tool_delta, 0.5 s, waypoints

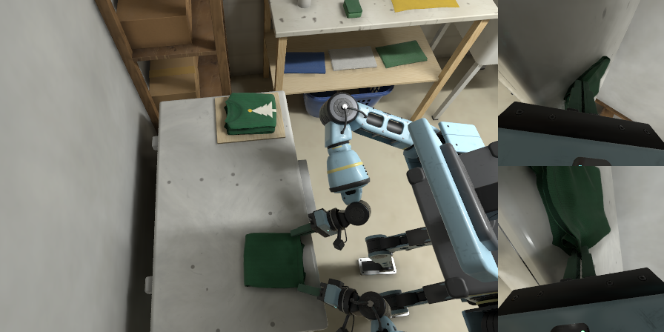R 122 1065 328, -85 51 -14, -51 -86 1, 5. L 132 1060 160, -81 50 31, -50 -86 8, 2. Base. Camera 1940, -2 88 48, 100 3 0

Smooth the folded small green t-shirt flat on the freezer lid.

R500500500500500500502 L500498498500500503498 B500500500
